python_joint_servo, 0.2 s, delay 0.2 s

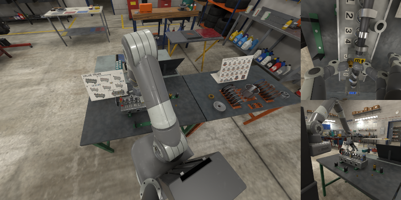R joints -3 35 -5 114 -23 37 14, 547 -57 193, -1 -17 -98, 97 -23 3, 9, tips 0 -18 158, 30 110 168, 0 14 160, -30 110 168. Torso joints 901. Base. Head -26 55. Camera 5 125 959, 52 -25 -82, -44 -90 0
arm.servo_j([-0.060, 0.608, -0.093, 1.997, -0.399, 0.644, 0.250])
arm.gripper.move(0.009)
arm.move_thumb(0.000, -0.018, 0.158)
arm.move_index(0.030, 0.110, 0.168)
arm.move_middle(0.000, 0.014, 0.160)
arm.move_ring(-0.030, 0.110, 0.168)
torso.move(0.901)
base.move(0.000, 0.000, 0.000)
head.move(-0.459, 0.957)

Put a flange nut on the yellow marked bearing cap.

arm.servo_j([-0.069, 0.635, -0.107, 1.966, -0.372, 0.682, 0.385])
arm.gripper.move(0.000)
arm.move_thumb(0.000, -0.016, 0.156)
arm.move_middle(0.000, 0.011, 0.158)
head.move(-0.457, 0.958)
